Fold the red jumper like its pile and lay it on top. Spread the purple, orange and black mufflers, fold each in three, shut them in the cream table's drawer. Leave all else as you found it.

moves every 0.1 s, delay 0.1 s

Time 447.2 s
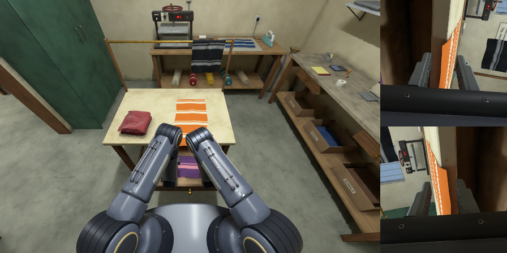C550 R525698373499517599501599483036e509613326 L473699372499517598500402517036e479612331 E500550

hold
hold
R500500507500500500497 L501501507
R500501514 L501501515500500500496
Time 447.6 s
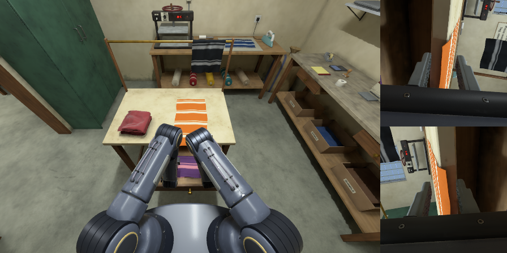C550 R525698374498517599501599483036e509613326 L473699374499517599500401517036e479612331 E500550

R500500517 L500499517
R499497515 L500497515500500500492
R499495509500500500495 L500496508
R500494503500500500489 L500494502500500500492
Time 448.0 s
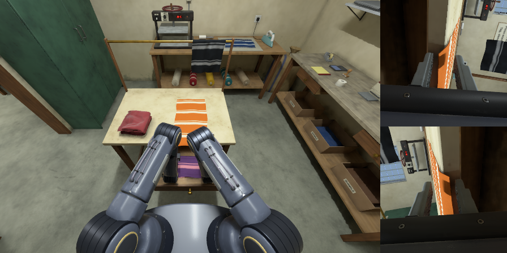C550 R524698380499517599500599483028e511611327 L473698380499517599500401517028e478611331 E500550

R500494498 L500494498
R500494496500500500492 L500494497500500500491
R500496496 L500496496
R500499496500500500486 L500499496500500500487
